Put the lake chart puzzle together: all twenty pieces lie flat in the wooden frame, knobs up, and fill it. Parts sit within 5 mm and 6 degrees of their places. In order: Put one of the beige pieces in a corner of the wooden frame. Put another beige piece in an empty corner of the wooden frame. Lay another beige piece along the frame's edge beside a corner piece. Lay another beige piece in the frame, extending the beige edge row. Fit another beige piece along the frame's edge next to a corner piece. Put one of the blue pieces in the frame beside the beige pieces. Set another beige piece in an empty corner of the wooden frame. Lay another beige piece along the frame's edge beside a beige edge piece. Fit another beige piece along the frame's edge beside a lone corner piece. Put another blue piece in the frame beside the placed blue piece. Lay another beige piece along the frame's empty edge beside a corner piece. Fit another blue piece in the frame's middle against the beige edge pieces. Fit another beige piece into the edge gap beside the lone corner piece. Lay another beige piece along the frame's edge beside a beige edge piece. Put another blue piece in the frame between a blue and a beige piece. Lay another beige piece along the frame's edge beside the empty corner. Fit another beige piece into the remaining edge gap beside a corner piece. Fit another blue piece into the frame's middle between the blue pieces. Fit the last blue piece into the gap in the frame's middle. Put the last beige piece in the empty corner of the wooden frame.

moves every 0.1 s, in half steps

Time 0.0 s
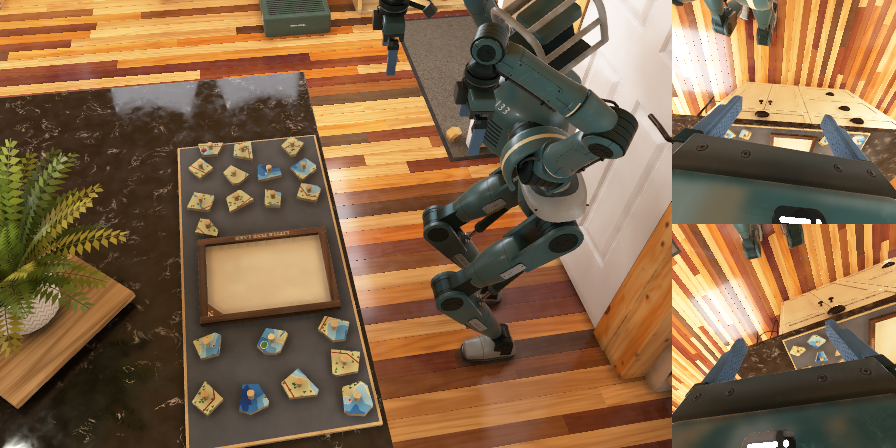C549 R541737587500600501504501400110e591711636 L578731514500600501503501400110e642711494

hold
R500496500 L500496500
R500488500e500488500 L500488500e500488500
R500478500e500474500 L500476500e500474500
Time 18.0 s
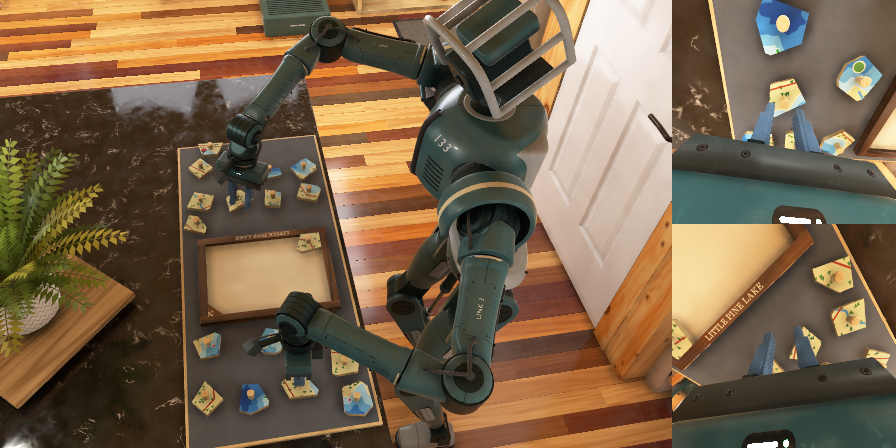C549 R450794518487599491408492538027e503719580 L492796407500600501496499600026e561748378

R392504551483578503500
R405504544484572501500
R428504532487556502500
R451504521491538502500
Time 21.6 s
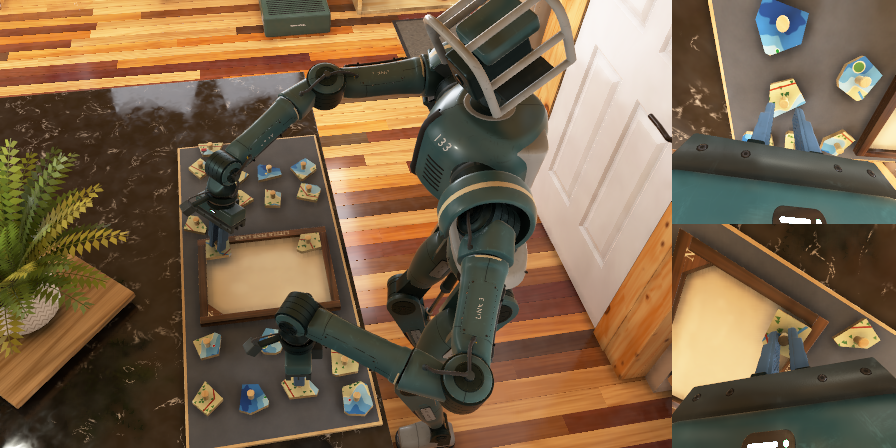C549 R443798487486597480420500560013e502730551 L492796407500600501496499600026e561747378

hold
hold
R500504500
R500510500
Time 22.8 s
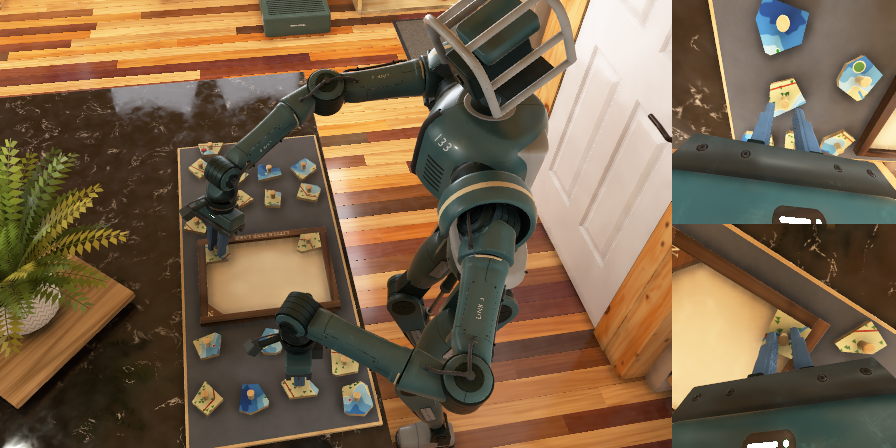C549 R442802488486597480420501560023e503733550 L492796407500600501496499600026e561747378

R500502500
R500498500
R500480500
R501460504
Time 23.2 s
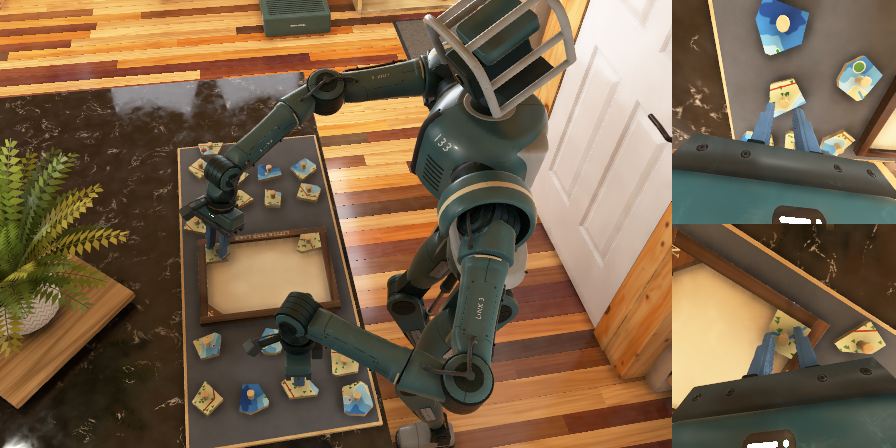C549 R442802488486597480420501560027e502732550 L492796407500600501496499600026e561747378

R502458521502500498500
R504466542503500496500 L500500500
R506478571505500495500
R505488595507500495500
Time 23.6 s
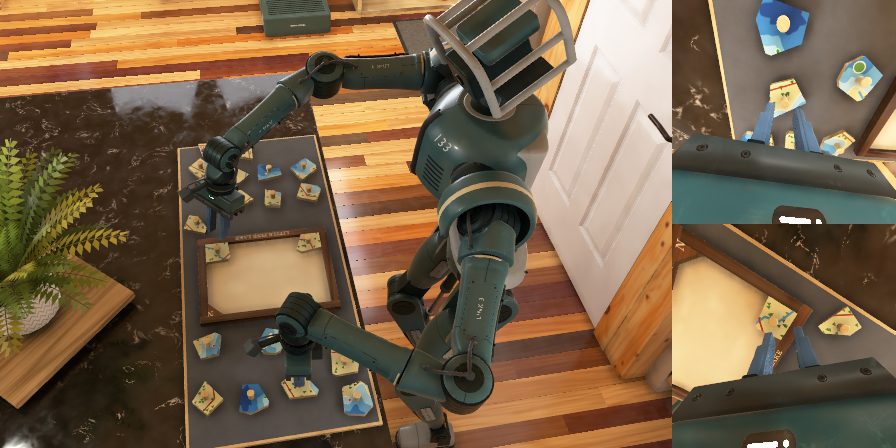C549 R442794497487598482420500560027e501726559 L492796407500600501496499600026e561747378

R507496614507498495500e498476587
R509500624507498493500e507478593
R510500629507500493500e512484592
R510502629507500493500e517488587
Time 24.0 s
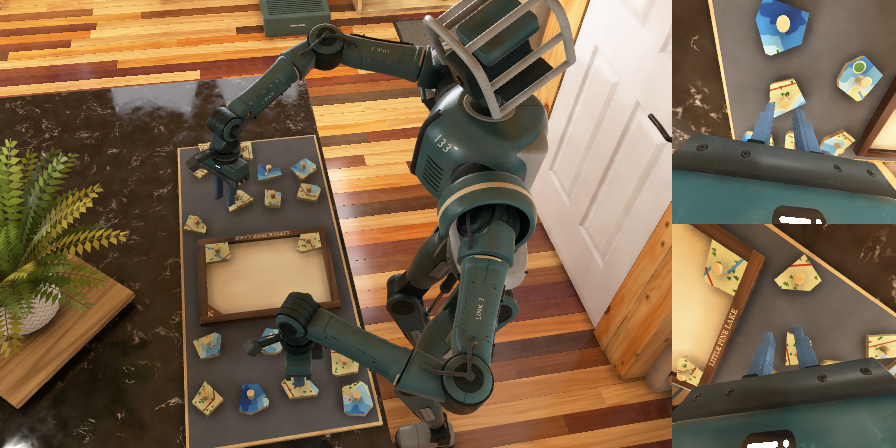C549 R444793523491599488419500559027e503721580 L492796407500600501496499600026e561747378

R510502629509498494500e520492580
R510502629509498494500e522492572
R508502628507500493500
R509504626507500493500
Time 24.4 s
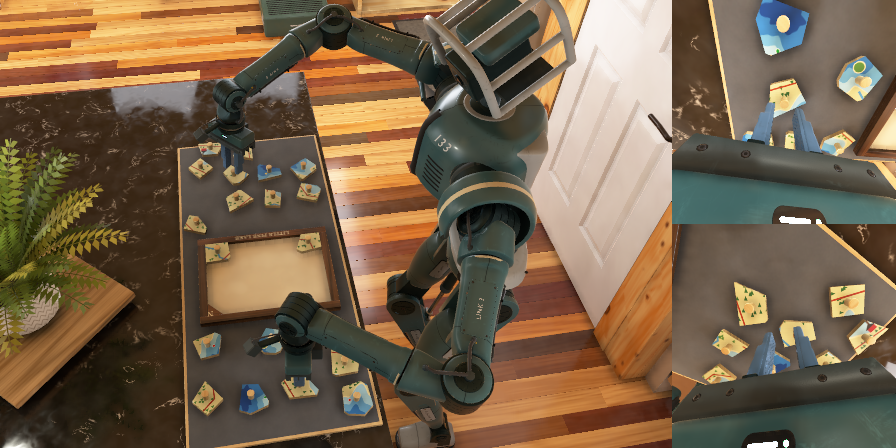C549 R445793551495600494419500559027e508720597 L492796407500600501496499600026e561747378

R509508618507498493500
R507508604507498495500
R506506581507500495500
R505504554
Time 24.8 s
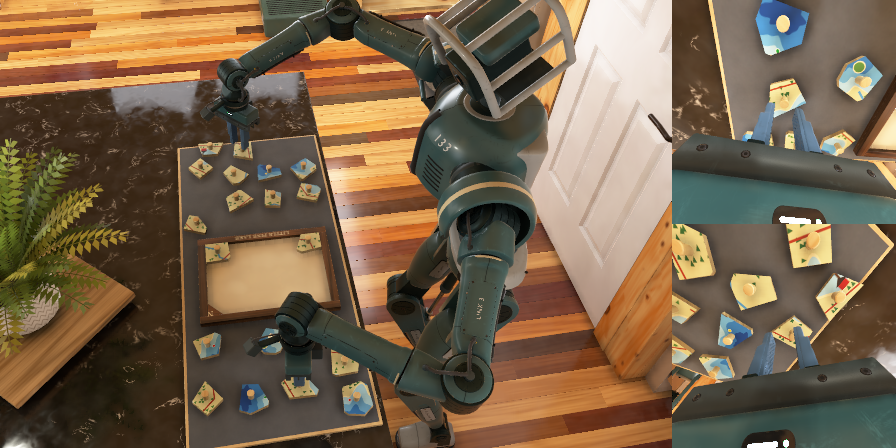C549 R447795573499600499418500558027e513721607 L492796407500600501496499600026e561747378

R503502527502500498500
hold
hold
hold
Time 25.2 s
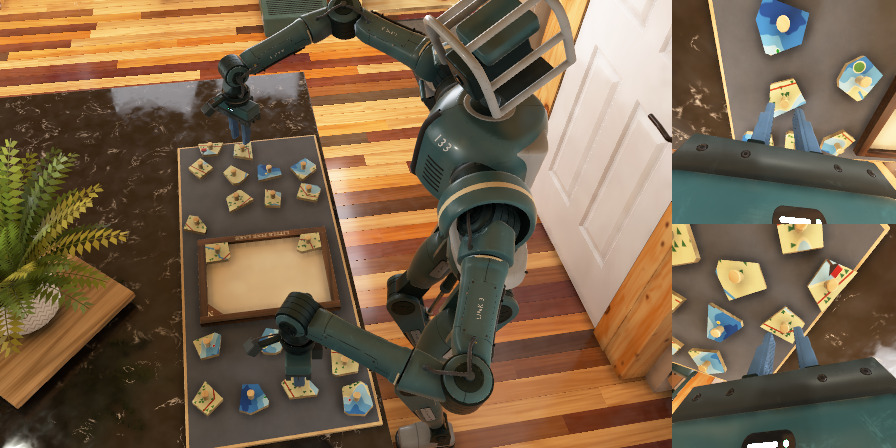C549 R447795577499600500418500558027e514721608 L492796407500600501496499600026e561747378

R500514500
R500526500
R500532500
R500530500
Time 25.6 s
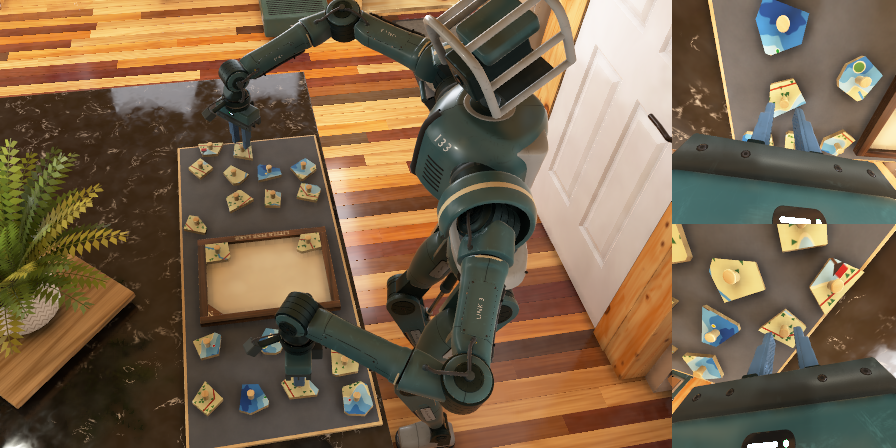C549 R447799577499600500418500558027e513723608 L492796407500600501496499600026e561747378

R500526500
R500520500
R500512500
R500508500500500500473
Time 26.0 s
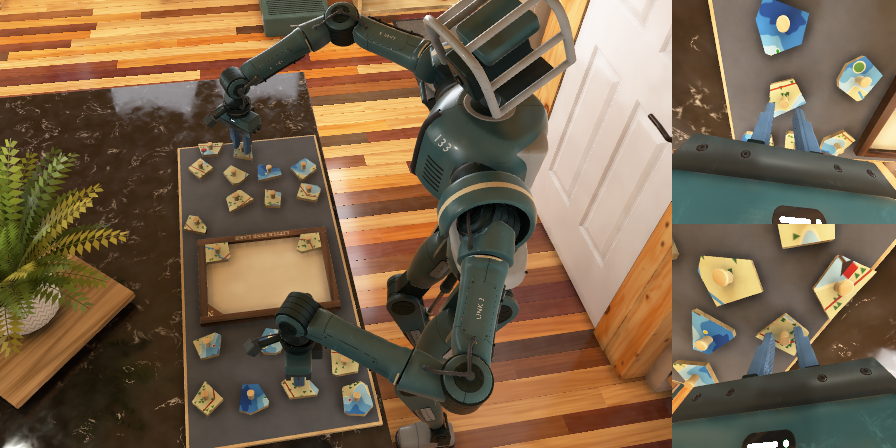C549 R447804577499600500418500558027e513725607 L492796407500600501496499600026e561747378

hold
hold
hold
hold
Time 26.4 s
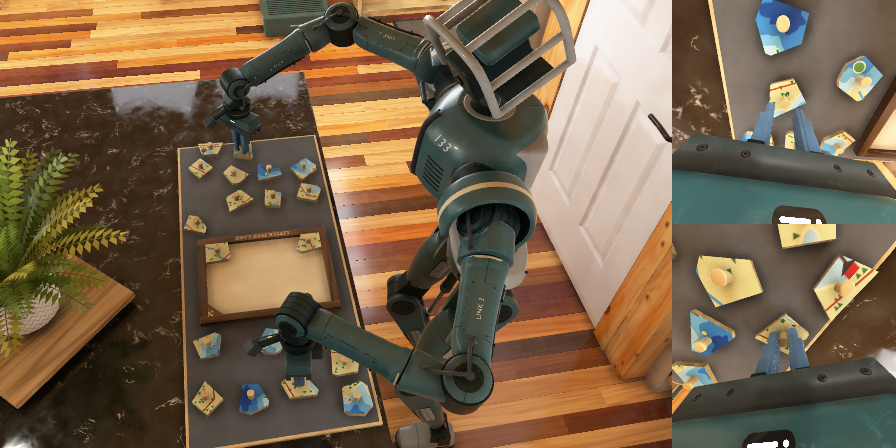C549 R447804577499600500418500558013e513726607 L492796407500600501496499600026e561747378

hold
R500496500
R500474500e500478498
R501450496e504468501
R503446484500490498500
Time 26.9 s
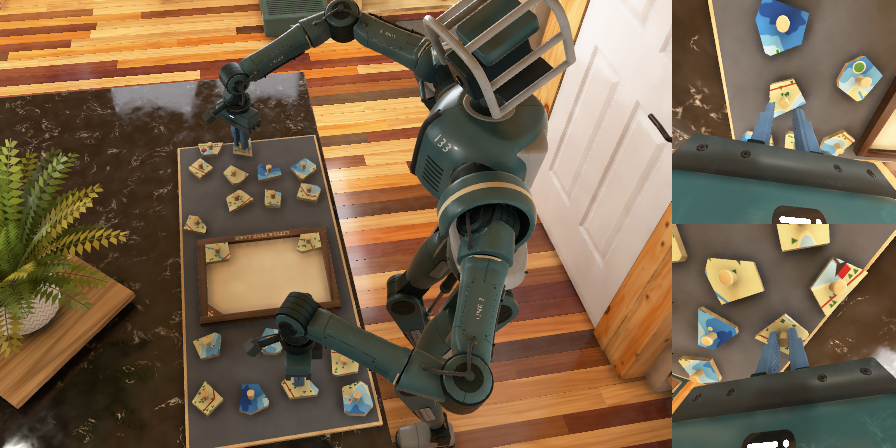C549 R447799576499600500418500558013e513722607 L492796407500600501496499600026e561748378

R504456470500480498500
R506472442500464500500
R507486416500452500500
R510494392500444500500
